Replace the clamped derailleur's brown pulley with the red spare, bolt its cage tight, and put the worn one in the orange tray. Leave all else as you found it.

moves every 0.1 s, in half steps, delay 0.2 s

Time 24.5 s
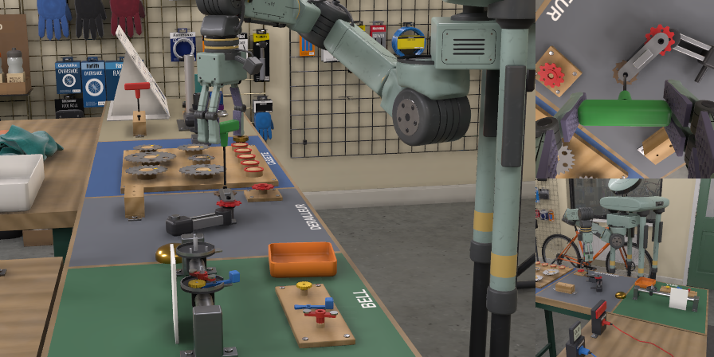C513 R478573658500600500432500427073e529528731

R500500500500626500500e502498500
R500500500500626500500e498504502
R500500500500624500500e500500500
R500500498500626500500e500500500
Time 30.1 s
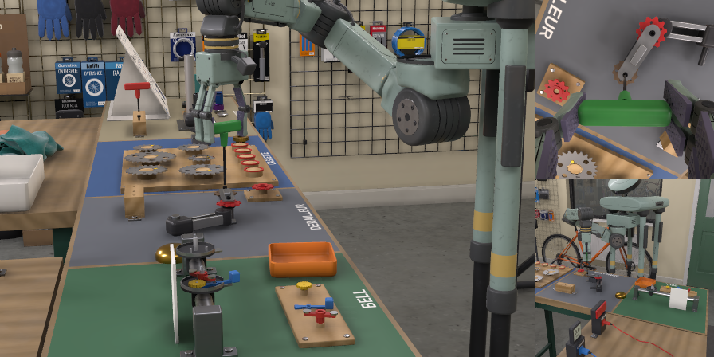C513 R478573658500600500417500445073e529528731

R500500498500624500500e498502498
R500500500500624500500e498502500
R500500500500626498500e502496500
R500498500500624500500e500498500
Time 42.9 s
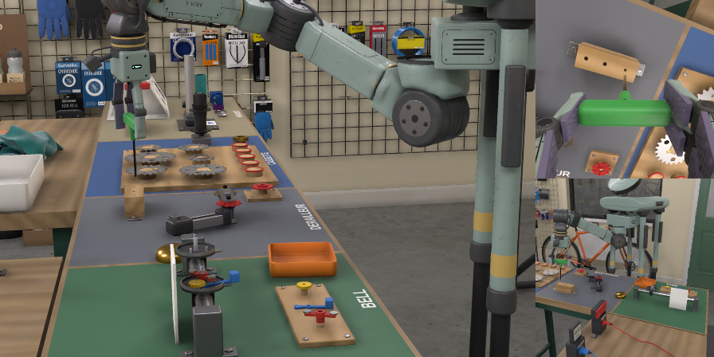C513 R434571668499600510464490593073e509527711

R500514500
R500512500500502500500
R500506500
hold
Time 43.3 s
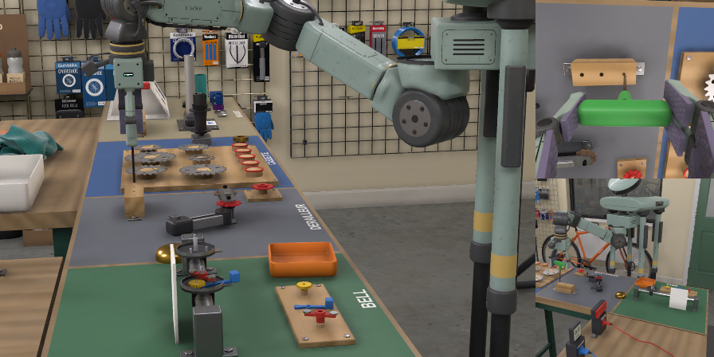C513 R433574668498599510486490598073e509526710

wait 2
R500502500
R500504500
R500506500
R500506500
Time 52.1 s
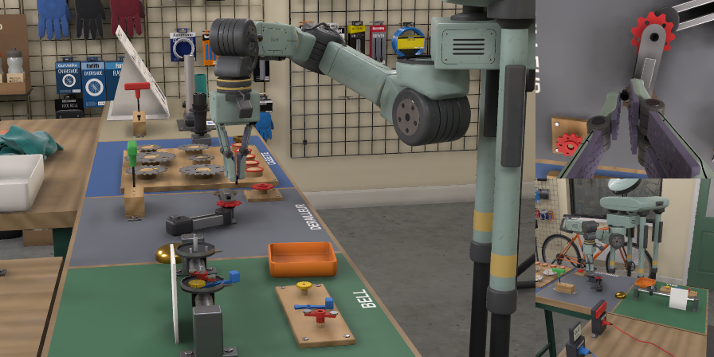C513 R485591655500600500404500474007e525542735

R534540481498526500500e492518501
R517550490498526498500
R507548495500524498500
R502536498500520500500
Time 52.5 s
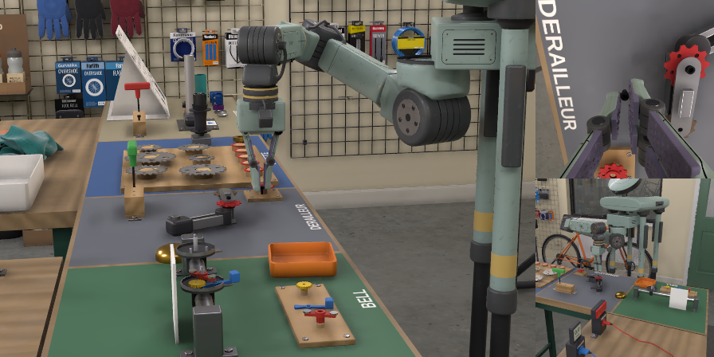C513 R495595649499600500400499491007e525541734

R500522500500514502500
R498512502
R500504500500502500500
R500500500
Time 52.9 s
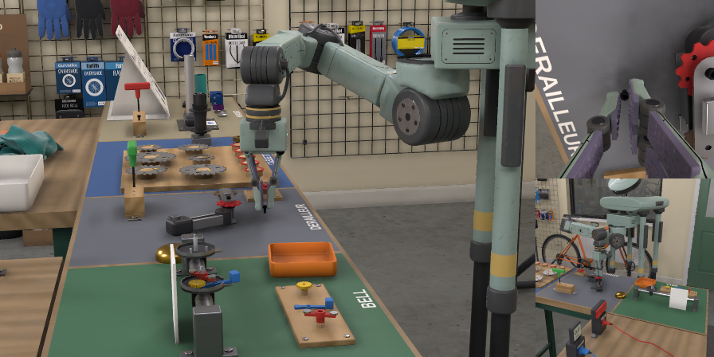C513 R496603648500600500400500506007e524542734

hold
hold
R500502500
R500506500
R500508500
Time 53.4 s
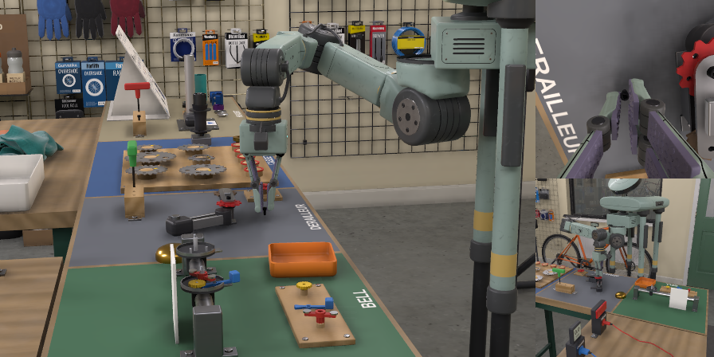C513 R496604648500600500400500507007e524542734

hold
R500502500
R500502500
hold
R500500500500500500510
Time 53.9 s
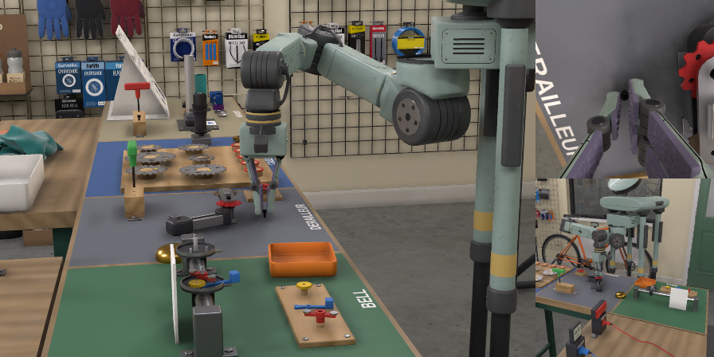C513 R496605648500600500400500507007e524543734

hold
hold
hold
hold
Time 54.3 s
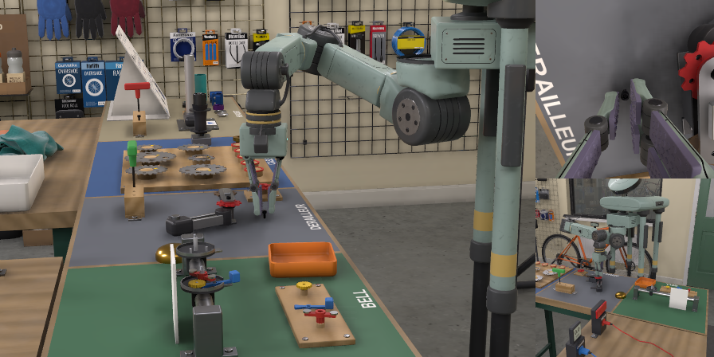C513 R496605648500600500400500507014e524543734

hold
hold
R500494500
R500486500
R500476500
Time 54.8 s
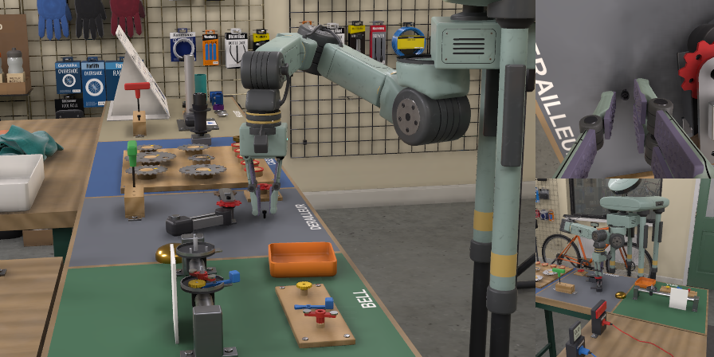C513 R496605648500600500400500507017e524543734

R498466500500500500503
R494456499500496500500
R486454500500492500500
R466464501500486498500
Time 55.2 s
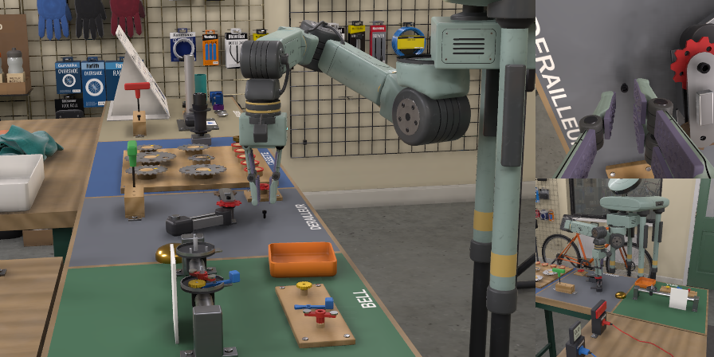C513 R496599648500600500400500507019e524541734

R446478501500482498500
R436492503500482500500
R440500504500482502500
R454508502500484502500
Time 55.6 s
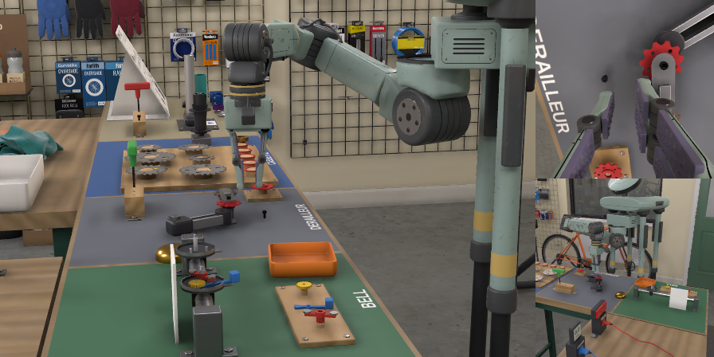C513 R488592648501600500400501496020e522540732

R468514502500488500500
R484514500
R496512501
R500508500
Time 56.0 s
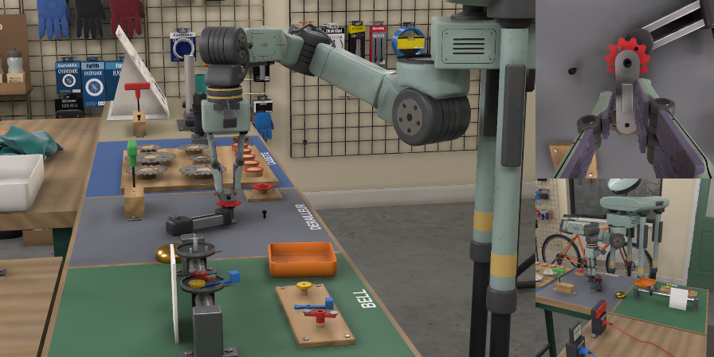C513 R479594649501600500401501486020e518542730

R500506500
hold
hold
hold
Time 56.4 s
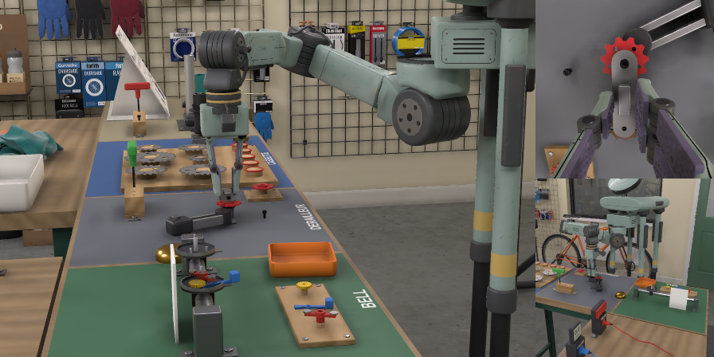C513 R479596649501600500401500486020e518543730

hold
R496500499500486500500
R492500499500472500500
R485500496500452500500
R483500492500436502500
R480502487500424500500
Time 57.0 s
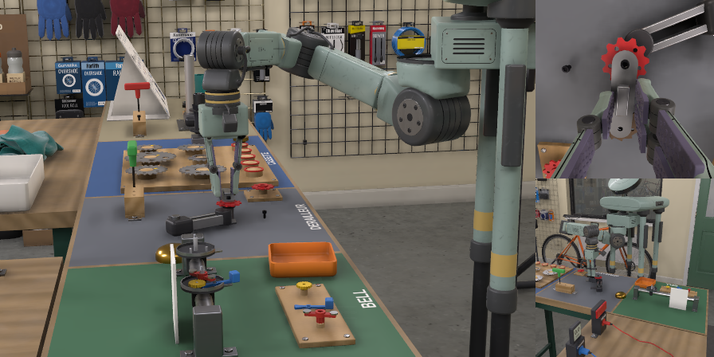C513 R478596649501600500403500476020e517544729

R480502485500420500500
R481500482500416500500
R485500480500420500500e486492484
R490500483500436502500e492480485
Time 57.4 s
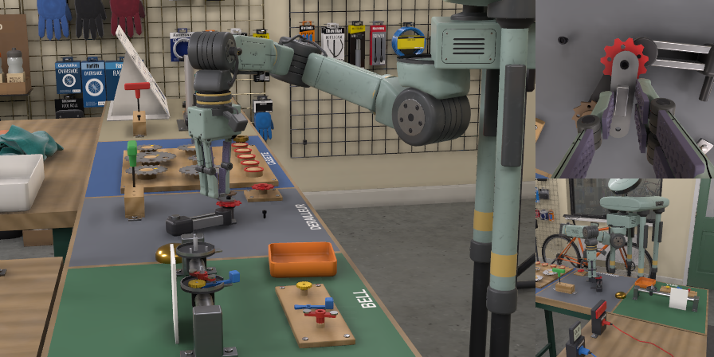C513 R474596646500600500426500432020e513549727

R494500485500448502500e492490489
R497500490500466500500
R497500494500480500500
R500500498500492500500
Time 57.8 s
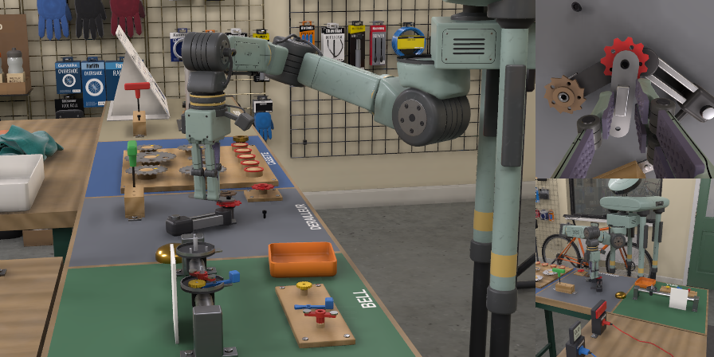C513 R472596643500600500467500406020e510548724

hold
R500500500
hold
R500498500
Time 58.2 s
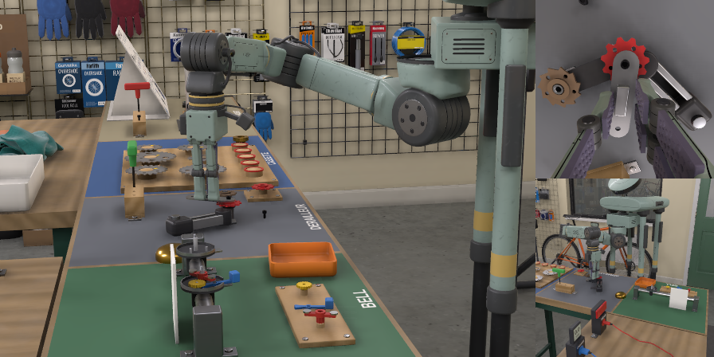C513 R471596642500600500476500403020e509548723

R500490500
R500484502500504500539
R506480513500522500500
R512482529500544500500
R516488546500574500500
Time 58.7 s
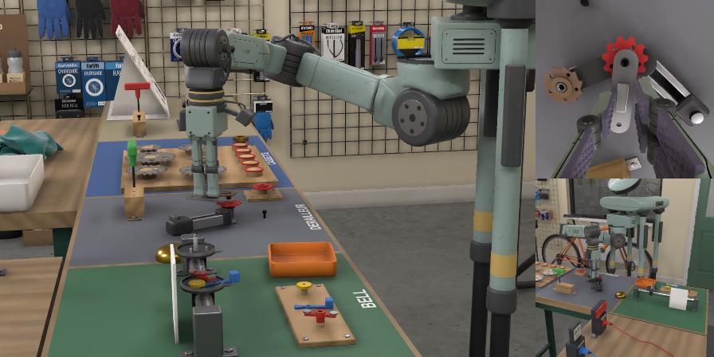C513 R471594642500600500473500404023e509548723

R522496554500598500500
R521500552500608500500
R516500542500606500500
R512500531500586498500
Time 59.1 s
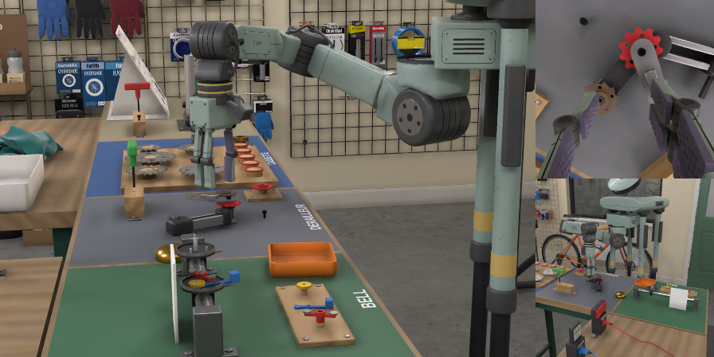C513 R475592652500600500425500434055e517543729

R507500519500562498500
R503500510500534500500
hold
hold
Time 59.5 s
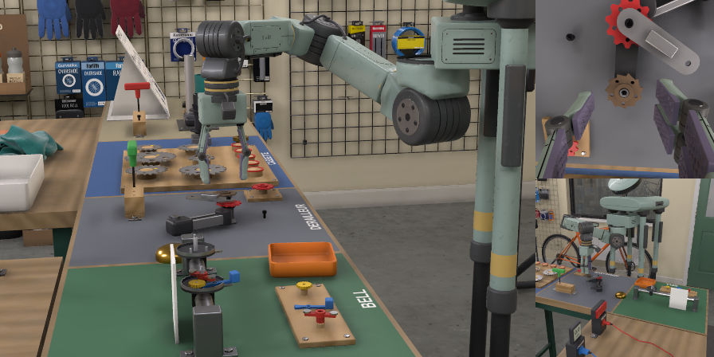C513 R477592658500600500401500484059e526538733

hold
R500512500500500500495
R500526500
R500530500
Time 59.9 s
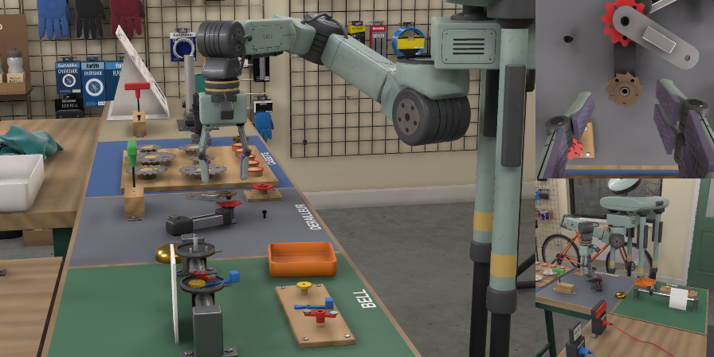C513 R477592658500600500401500486059e526537734

R500526500
R500520500
R500512500
R500506500
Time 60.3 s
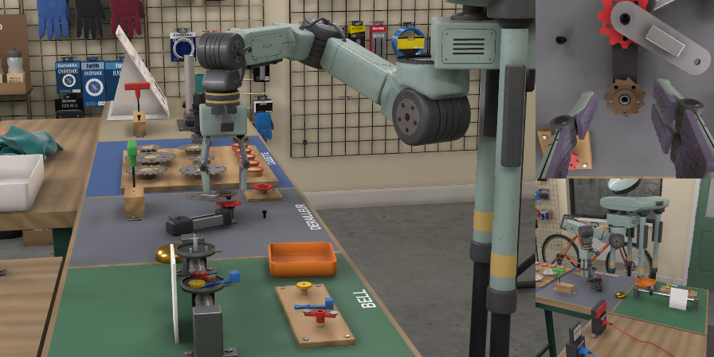C513 R478598658500600500401500486055e526539734

hold
hold
R500500500500500500479
hold
hold
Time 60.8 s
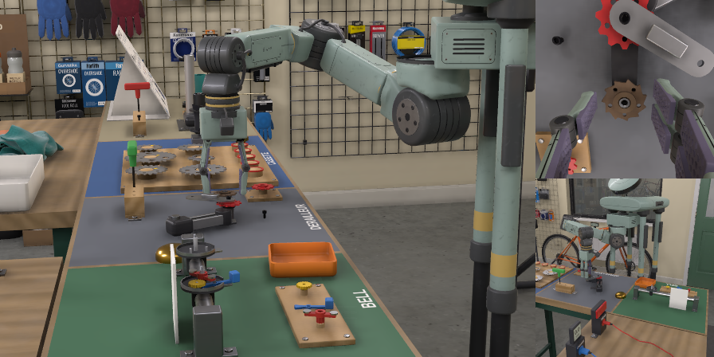C513 R477599658500600500401500486055e526540734

hold
hold
hold
hold
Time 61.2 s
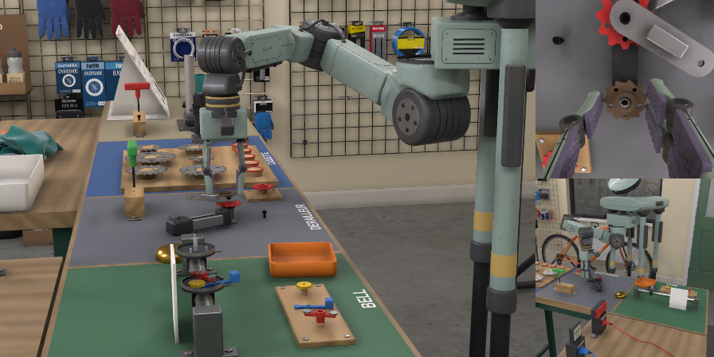C513 R478599658500600500401500486043e526540734

hold
R500490500
R502478502
R515472506
R534474511
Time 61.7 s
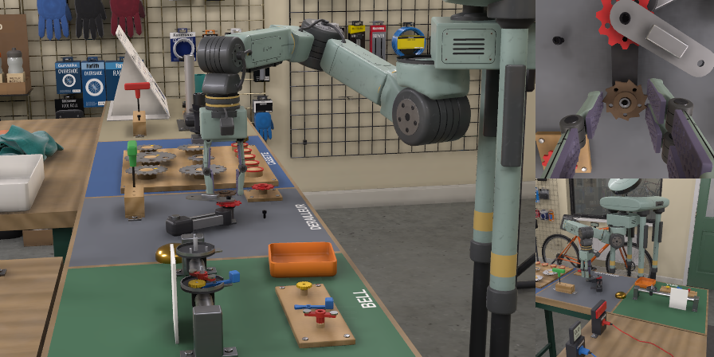C513 R478598658500600500401500486042e526540734

R559484520
R572500526
R566524523
R547544516
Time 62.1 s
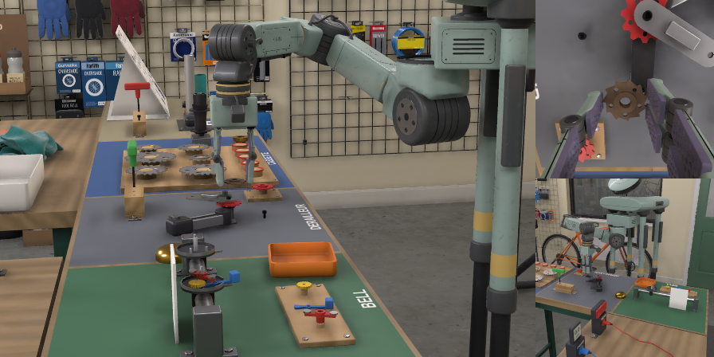C513 R484593660499600500401499486042e532538737

R525550509
R508546503
R502536502
R500526500
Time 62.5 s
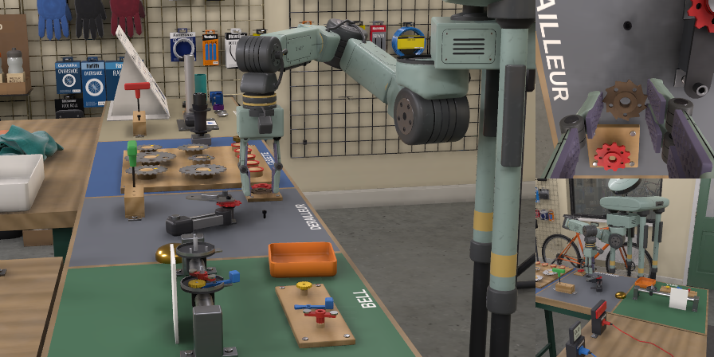C513 R495601664500600500401500486042e539541743

R500516500
R500510500500500500512
hold
hold
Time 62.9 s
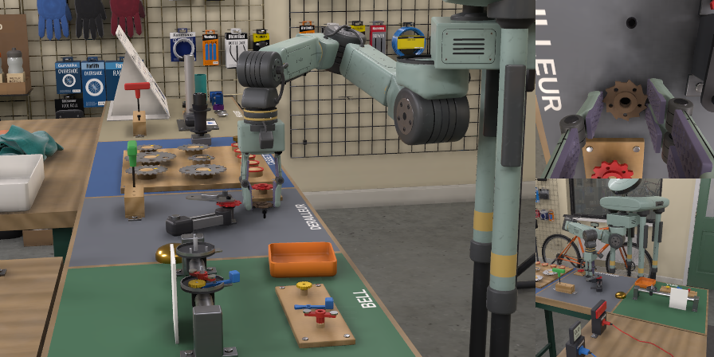C513 R495607664500600500401500486042e539544743

hold
hold
hold
R500496500
